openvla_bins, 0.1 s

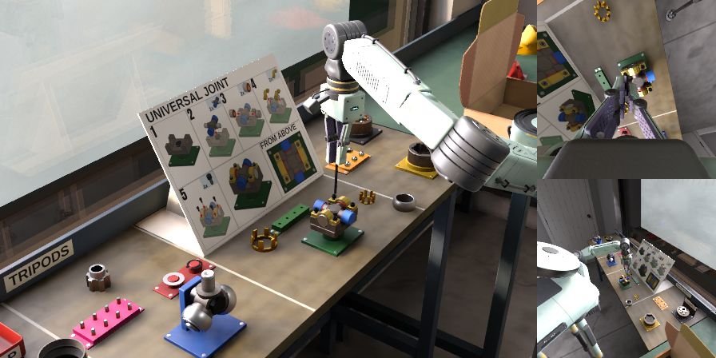R 145 -49 1519, 0 87 48, 50 42 -76, 4. Base. Camera 876, 0 -87 -49

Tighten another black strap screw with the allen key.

127 127 129 128 96 109 0 128 128 128
